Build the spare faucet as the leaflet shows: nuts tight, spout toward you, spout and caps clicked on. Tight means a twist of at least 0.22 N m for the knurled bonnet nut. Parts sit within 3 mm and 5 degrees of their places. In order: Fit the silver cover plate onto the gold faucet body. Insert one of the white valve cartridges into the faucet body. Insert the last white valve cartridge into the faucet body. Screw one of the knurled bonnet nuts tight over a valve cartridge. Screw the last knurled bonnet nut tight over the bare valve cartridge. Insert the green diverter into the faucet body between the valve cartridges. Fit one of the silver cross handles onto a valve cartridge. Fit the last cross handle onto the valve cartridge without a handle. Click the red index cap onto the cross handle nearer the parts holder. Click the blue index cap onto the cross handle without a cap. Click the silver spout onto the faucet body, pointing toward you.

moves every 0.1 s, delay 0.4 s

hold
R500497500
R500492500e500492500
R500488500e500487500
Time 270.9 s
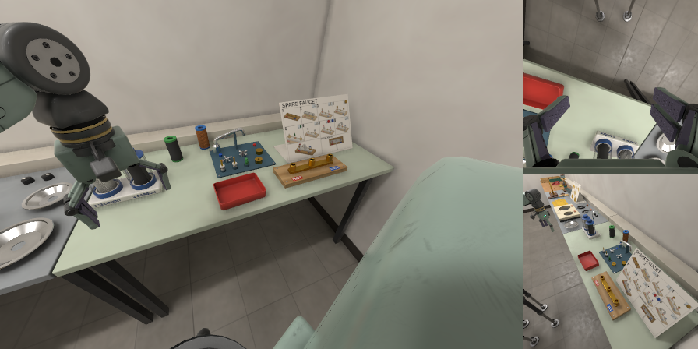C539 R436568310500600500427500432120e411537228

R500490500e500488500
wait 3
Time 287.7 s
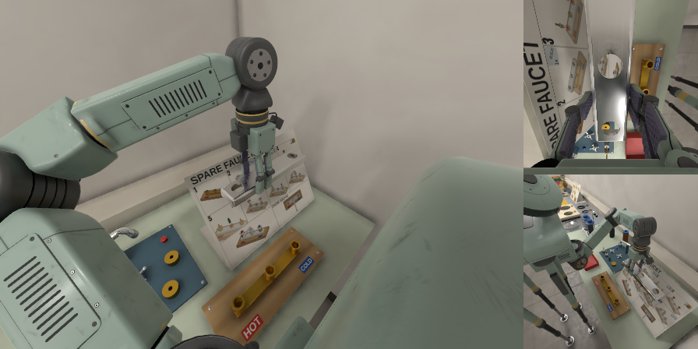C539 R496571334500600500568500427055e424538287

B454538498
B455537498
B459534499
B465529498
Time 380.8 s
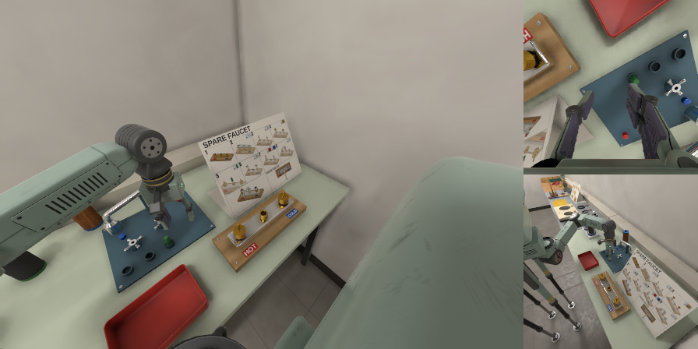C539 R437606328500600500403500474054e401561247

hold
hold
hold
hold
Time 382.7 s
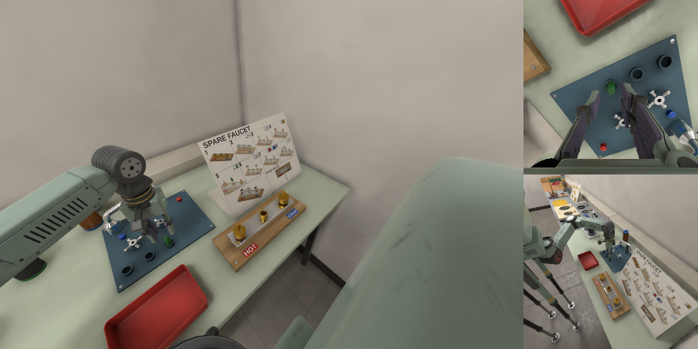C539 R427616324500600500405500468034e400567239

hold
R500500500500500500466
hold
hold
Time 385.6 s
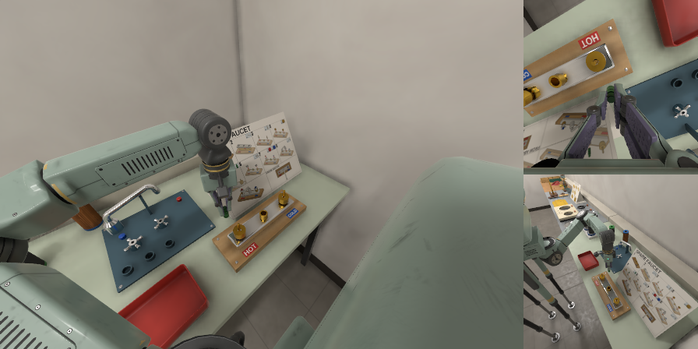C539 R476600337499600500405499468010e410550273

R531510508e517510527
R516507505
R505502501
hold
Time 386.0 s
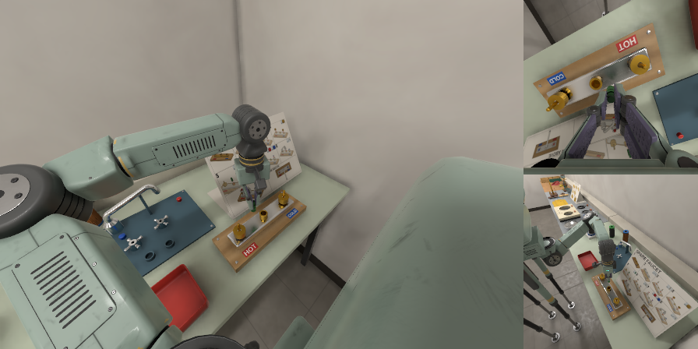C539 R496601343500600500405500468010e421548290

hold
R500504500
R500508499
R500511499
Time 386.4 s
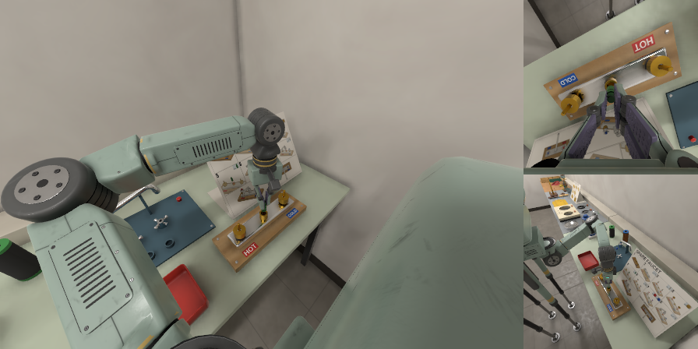C539 R503603344500600500405500468010e425550298

R499512500
R500514500
R500516500
R500515500
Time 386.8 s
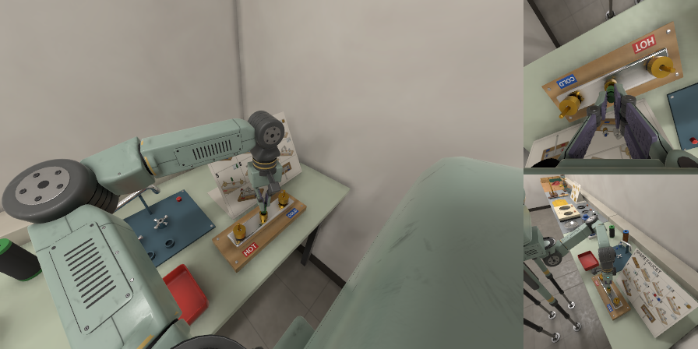C539 R502605344500600500405500468010e425551298

R500512500
R500507500
hold
hold
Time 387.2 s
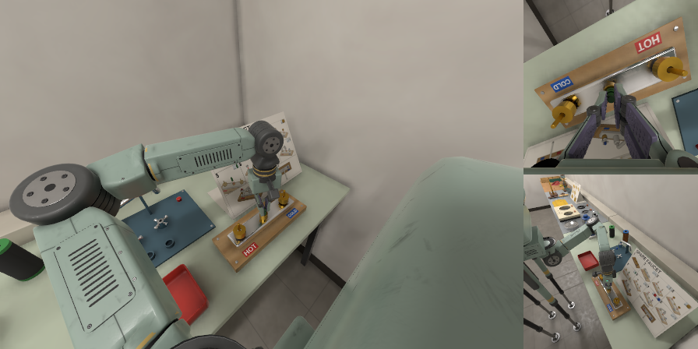C539 R502611344500600500405500468010e424553298

R500501500500500500540
R500501500500500500540
R500501500500500500540
R500500500500500500540
R500500500500500500534
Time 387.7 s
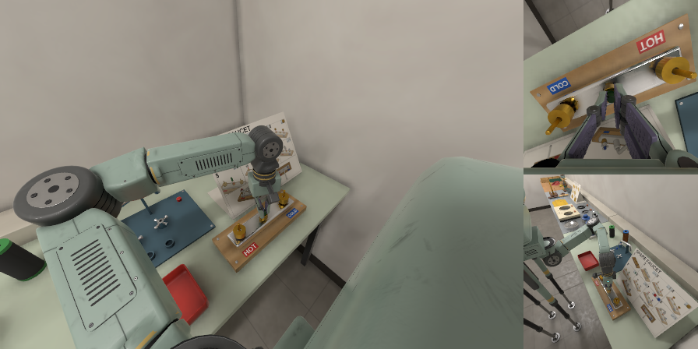C539 R502613344500600500405500468010e424555299

hold
hold
hold
hold
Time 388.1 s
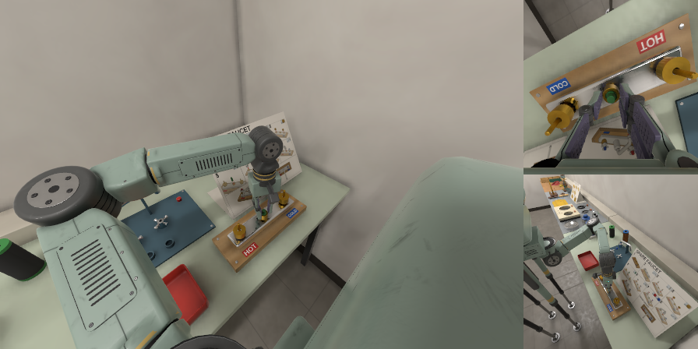C539 R502613344500600500405500468032e424555299

hold
R498493500
R496481500500499500500
R484476500
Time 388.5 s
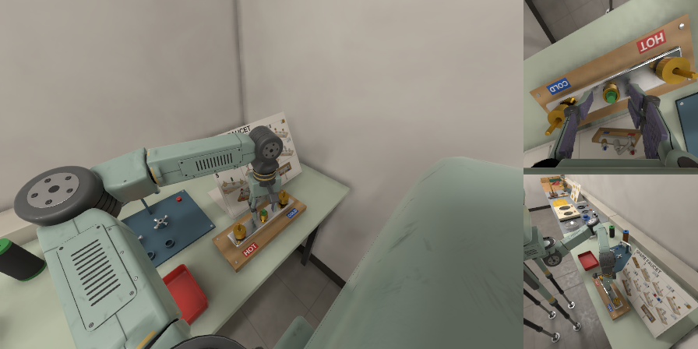C539 R502613344500600500405500468057e424555299

R464479499500498500500
R448487499500498500500
R443494499500497500500
R443499499
R442501499499498500500
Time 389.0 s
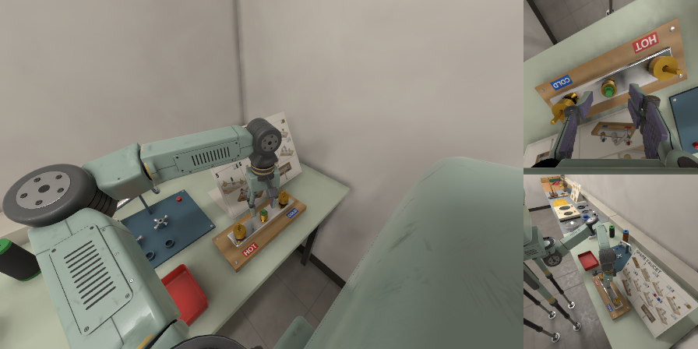C539 R500607344500600500405500468057e423552296

R440502499499497500500
R442503500500497501500
R443505499500498501500
R443506499500498501500
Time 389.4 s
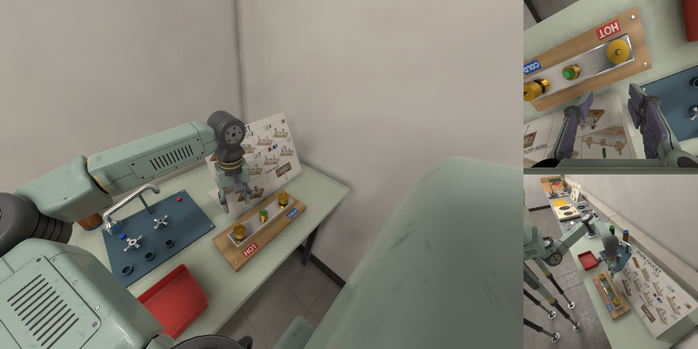C539 R478604343500600501407501464057e412555281

R443507499500497501500
R442508499500497501500
R443510499500498500500
R442512500500498501500
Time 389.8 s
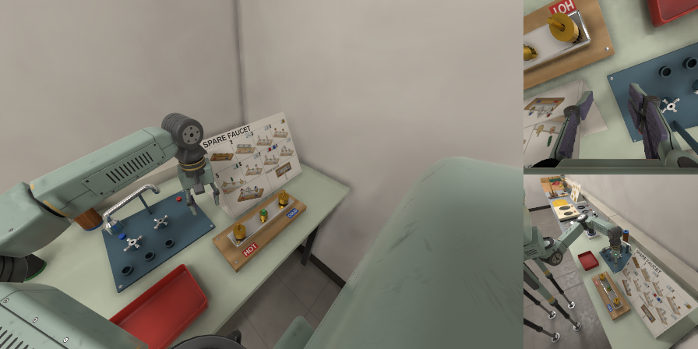C539 R453605343501600500408501461057e405559267

R451513500500498501500
R460516500500498501500
R476513500
R489507500500499501500
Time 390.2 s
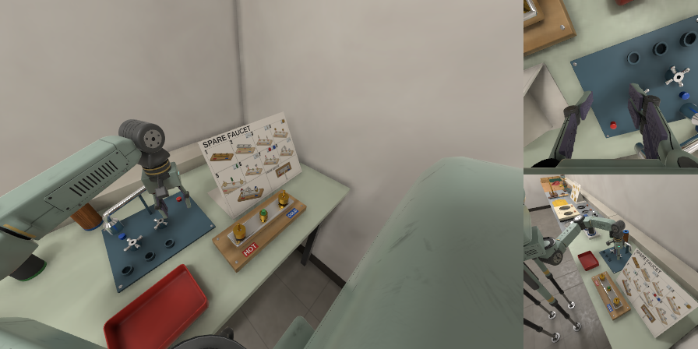C539 R429609342501600500409501458057e402564257

R498501500
hold
hold
R500515500
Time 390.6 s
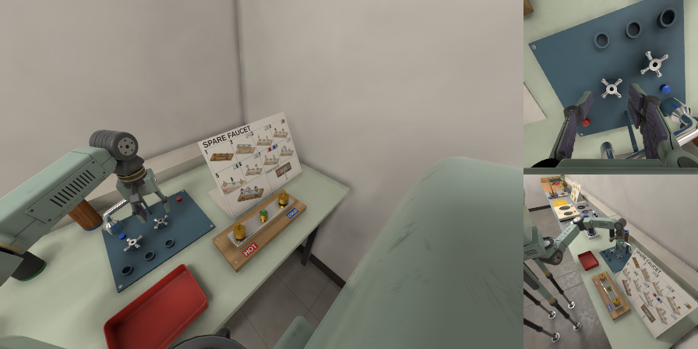C539 R412614342501600500410500456057e401568254

R500529500
R500530500
R500520500
R501510500
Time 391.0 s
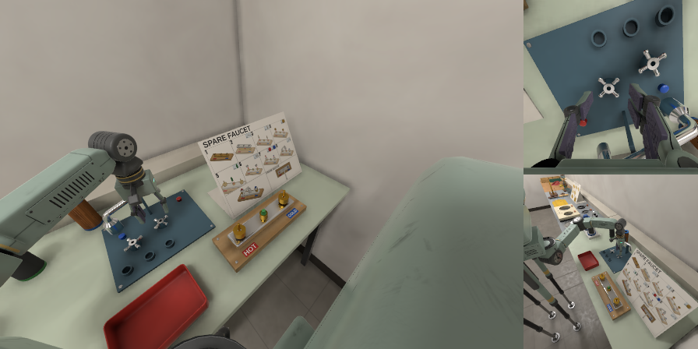C539 R411615342500600500411500455057e401568254

hold
hold
hold
R500499500500501500470
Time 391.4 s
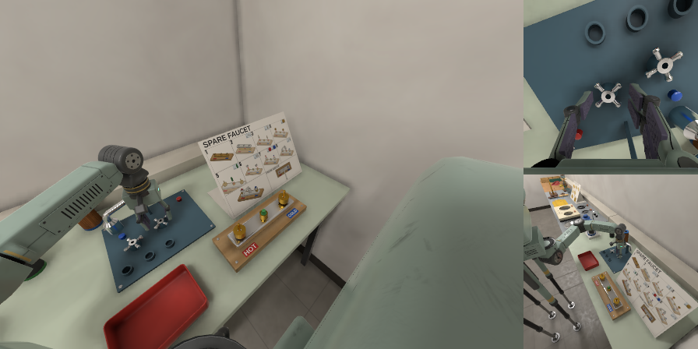C539 R411625342500600500411500455057e400573253

hold
hold
hold
hold
hold
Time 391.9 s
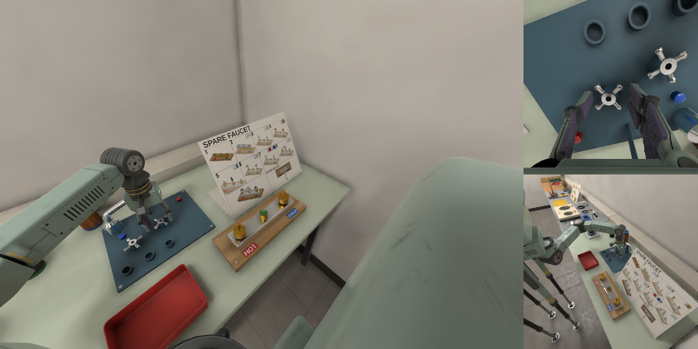C539 R411626342500600500410500456056e400573253

hold
hold
hold
hold
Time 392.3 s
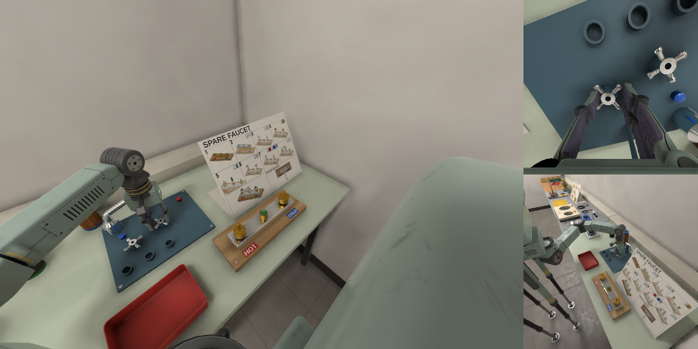C539 R411626342500600500410500456036e400573253

R501493499
R503481499500501500500
R514470497500504500500
R530465494500507500500
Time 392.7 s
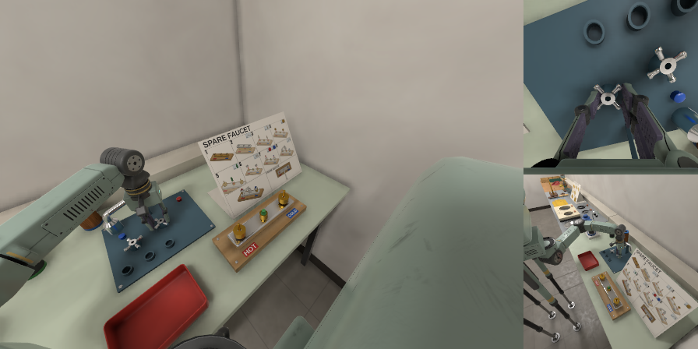C539 R411626342500600500410500456036e400573253

R542466491500509500500
R549468489500510499500e504479503
R550472489500509499500e507468502
R552475489500509499500e508469504
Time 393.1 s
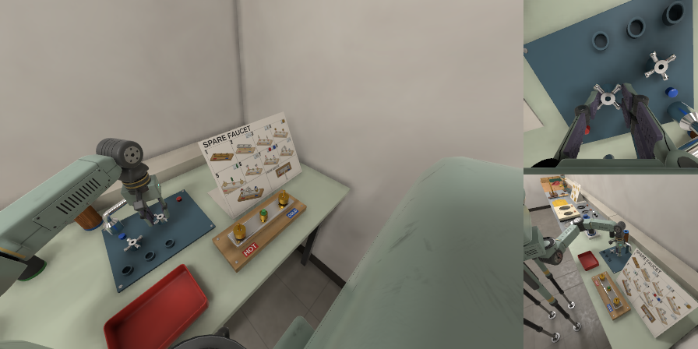C539 R415617341500600500409500459036e400570253

R554477488499510499500e508476509
R554479488499510499500
R554481488499509499500
R555484488500509499500
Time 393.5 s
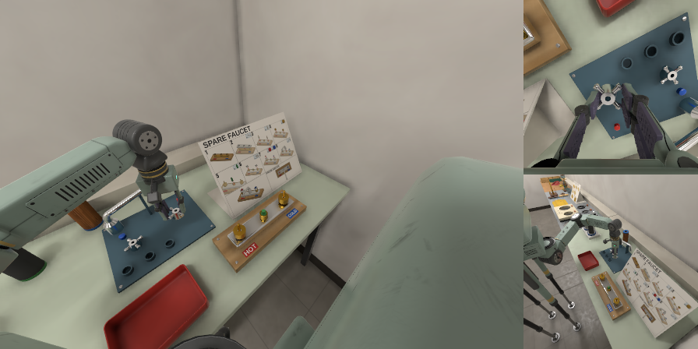C539 R435605337499600501404499472036e402560253

R556488488500510499500e509493526
R557493488500510499500e511495531
R550502490500509499500
R537514492500507499500
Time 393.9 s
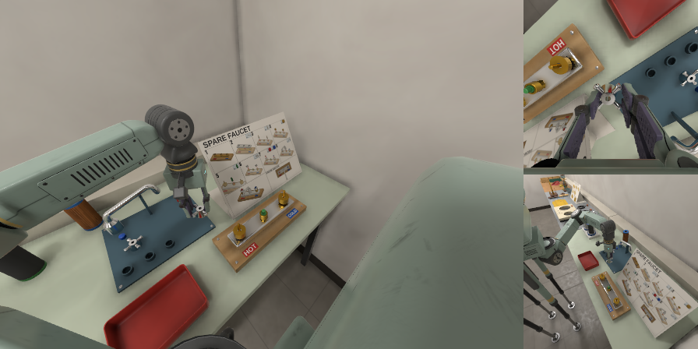C539 R458596332500600500401500485036e405551259

R520516496499505499500
R508510499
hold
hold
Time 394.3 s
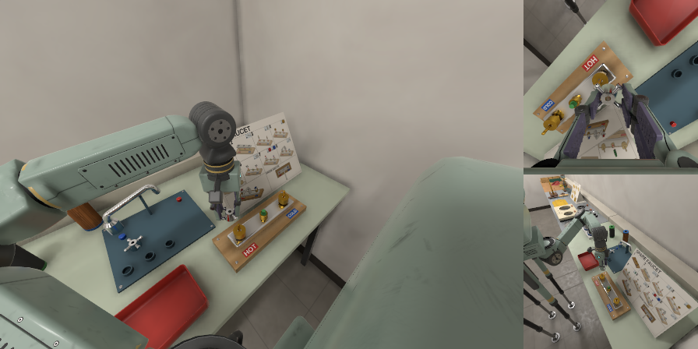C539 R479595327499600500400499499036e410548270

hold
R499503500
R499507499
R500510499
R500512500501499500500
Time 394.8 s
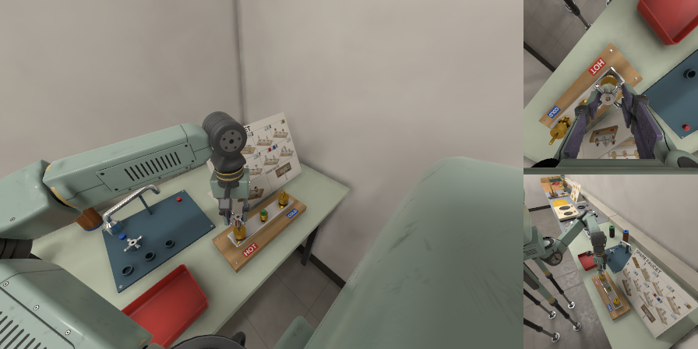C539 R483599327500600500400500502036e411549274

R500514500
R500516500500500500500
R500515500
R501513500
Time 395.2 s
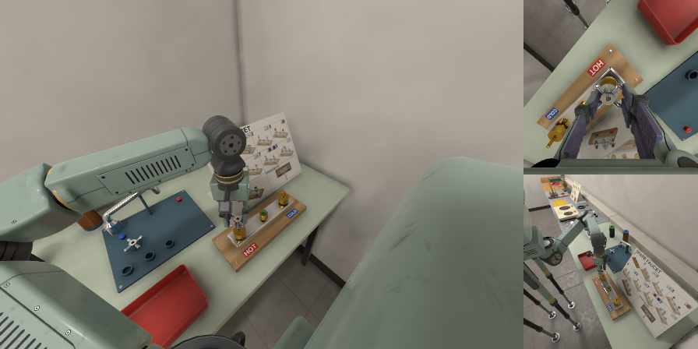C539 R483601326500600499400500502036e410551273

R500507500
R500502500
hold
hold
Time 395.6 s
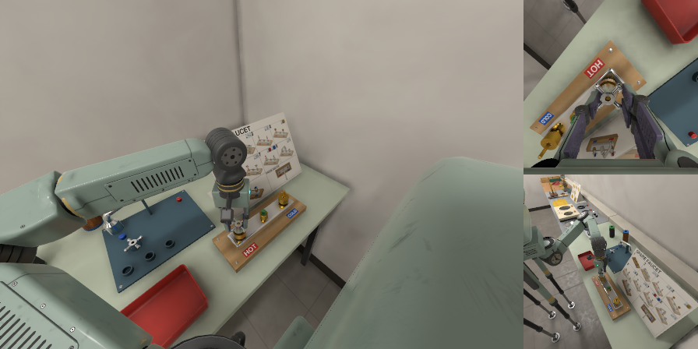C539 R483607326500600500400500501036e409553274

R500502500500500500522
hold
hold
hold
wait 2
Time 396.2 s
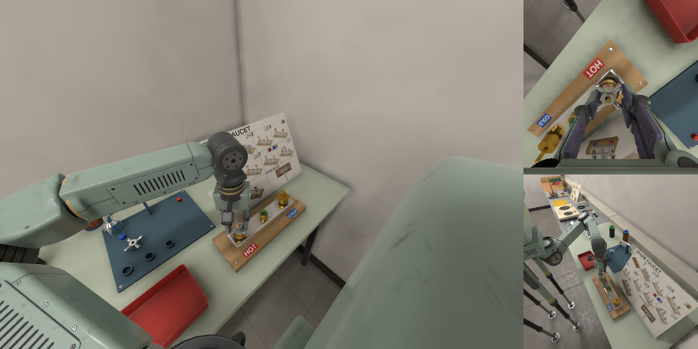C539 R483609327500600500400500501036e409554274

R499493500500499500500
R499481500500498500500
R488474499500491500500
R469475498500479500500
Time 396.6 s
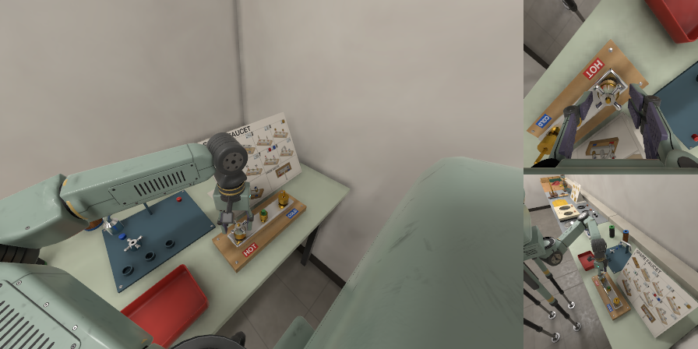C539 R483609326500600500400500501058e409554274

R452482497500469500500
R446490497500467500500
R444496497500467500500e494495456
R444500497499467500500
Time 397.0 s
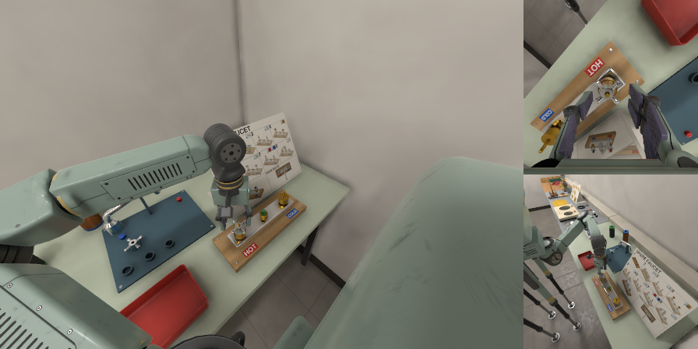C539 R481603326500600500400500496058e409551272

R443502497500466500500
R445503497500467501500
R445505497500468501500
R444507497500467501500
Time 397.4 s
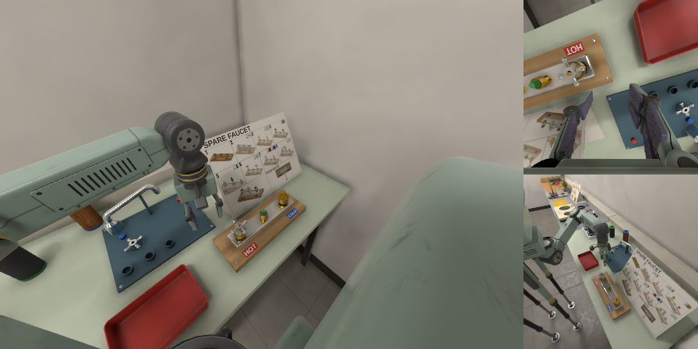C539 R460598325500600500412501453058e405549254

R445510497500467501500
R446512497500467501500
R446516497500466501500
R449521497500467500500
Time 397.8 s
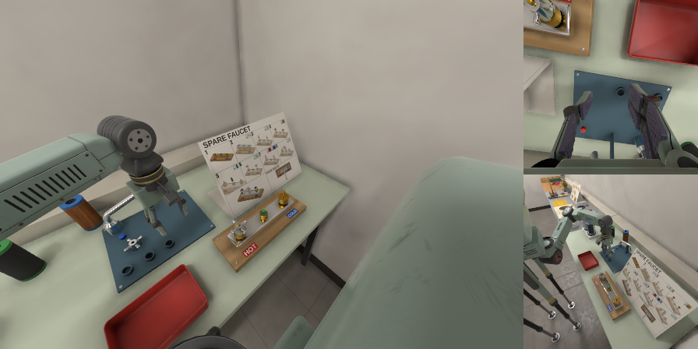C539 R436599324501600500445500417058e405549239

R457525498500470500500
R471526499500475501500
R483522499500483501500
R494511500500493501500
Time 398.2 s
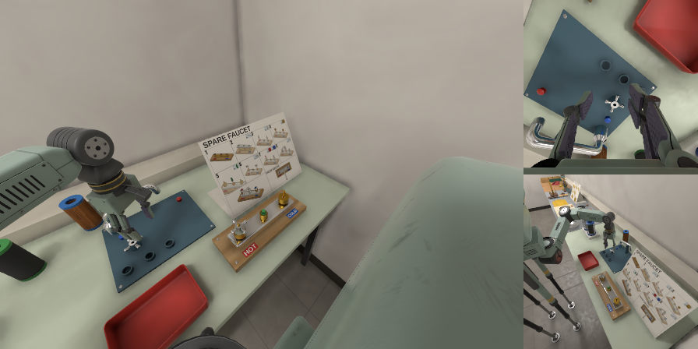C539 R413604322500600500490500401058e405550233

hold
hold
hold
R501515500500499500500e499503499
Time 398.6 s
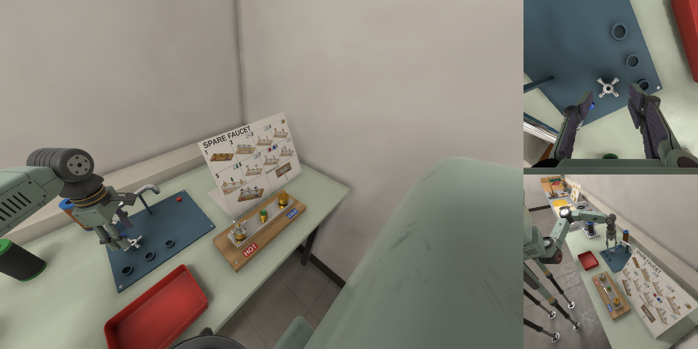C539 R400614321501600500526499404058e404553231

R502529500
R502529500
R501521500
R500510500
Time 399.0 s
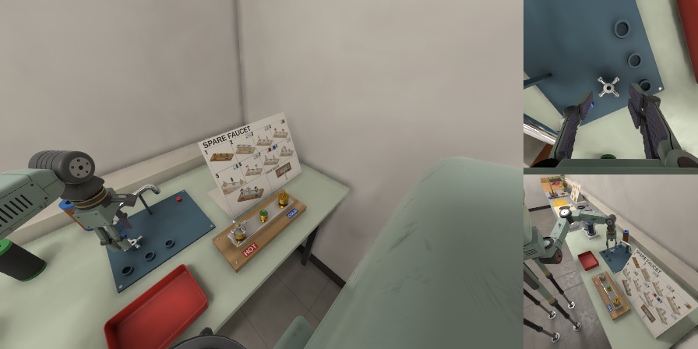C539 R399615321500600500527500404058e404553231

hold
hold
hold
R500499500500500500469
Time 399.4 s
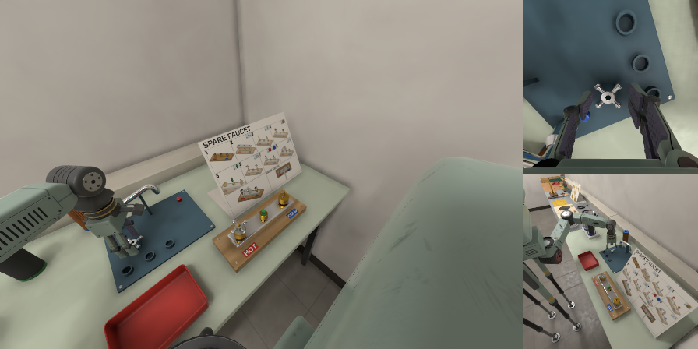C539 R400625321500600500528500404058e402557231

hold
hold
hold
hold
hold
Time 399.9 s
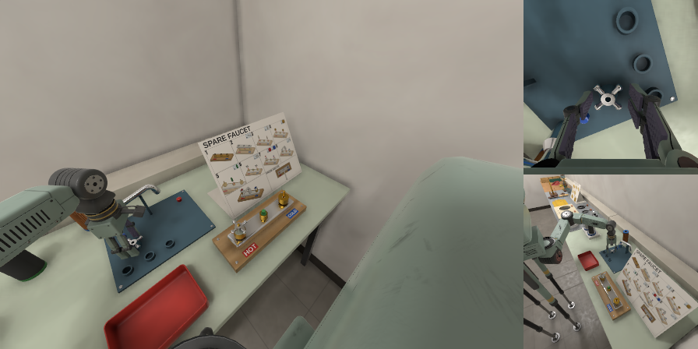C539 R400626321500600500528500404057e402558231

hold
hold
hold
hold
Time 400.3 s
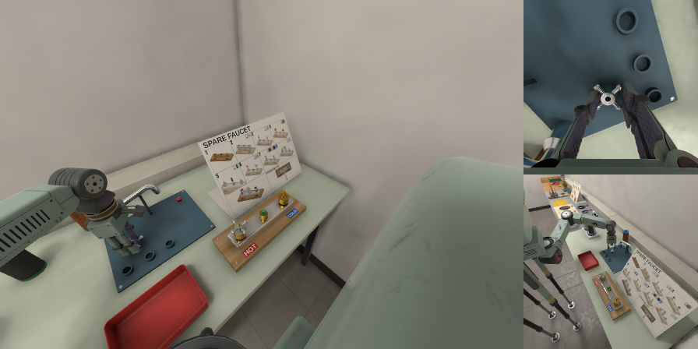C539 R400626321500600500528500404037e402558231

R501494500
R502482501
R510471503500501500500
R524466508500503500500
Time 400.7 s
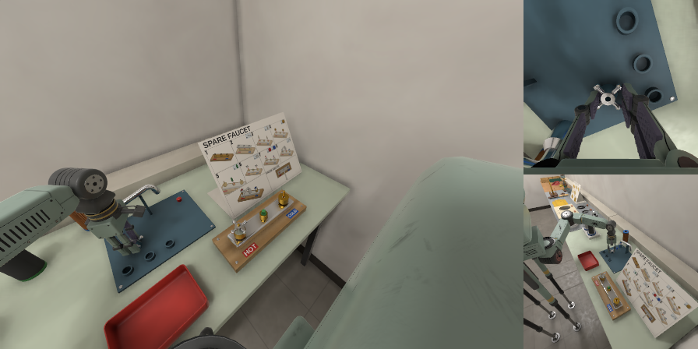C539 R400626321500600500528500404036e402558231

R538468512500504500500
R545474514500504500500e500497518
R548479515500503500500e498503521
R549483516500503499500e501497525
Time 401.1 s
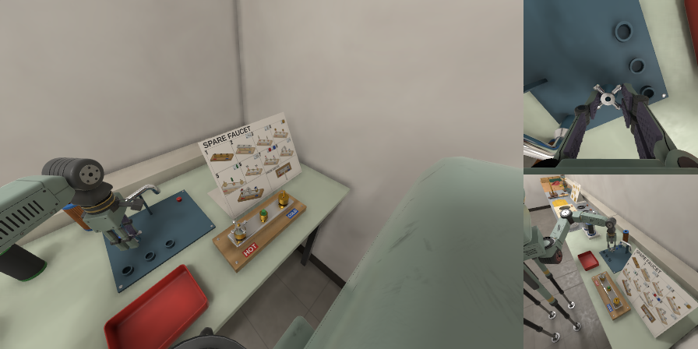C539 R403618322500600500528500404036e403555232

R550485516500504499500
R550488516500504499500
R551489516500504500500e501504535
R551490516500503500500e502506538
